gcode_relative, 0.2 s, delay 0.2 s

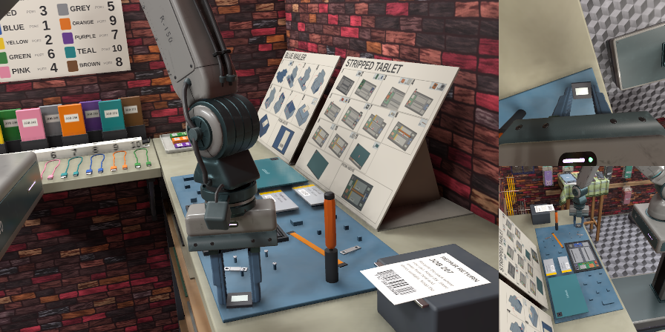R 479 -172 20, 1 0 -100, -98 21 -1, 33. Base. Camera 406 -747 359, 17 95 -28, 98 -19 -8

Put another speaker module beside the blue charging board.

G91 G1 X0.1 Y23.1 Z16.1 A0.1 B0.2 C14.3 S30.4
